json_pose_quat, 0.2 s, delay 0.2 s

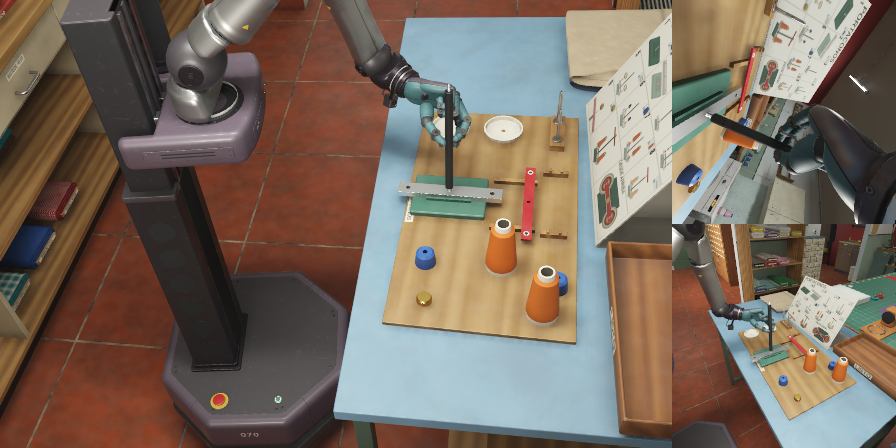R 530 -90 167, 14 -95 -29, 99 14 0, 10, tips 15 34 124, 24 59 125, 6 59 125, -10 43 56, -22 42 51. Base. Camera 465 -1248 1186, -10 68 -73, 99 3 -11
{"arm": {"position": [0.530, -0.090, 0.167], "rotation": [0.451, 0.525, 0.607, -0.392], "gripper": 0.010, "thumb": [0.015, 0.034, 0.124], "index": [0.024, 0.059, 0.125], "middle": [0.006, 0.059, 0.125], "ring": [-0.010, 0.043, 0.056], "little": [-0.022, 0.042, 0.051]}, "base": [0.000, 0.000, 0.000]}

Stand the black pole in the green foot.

{"arm": {"position": [0.530, -0.089, 0.159], "gripper": 0.000, "thumb": [0.016, 0.052, 0.117], "index": [0.022, 0.050, 0.122], "middle": [0.006, 0.050, 0.121], "ring": [-0.011, 0.042, 0.056], "little": [-0.021, 0.041, 0.052]}}
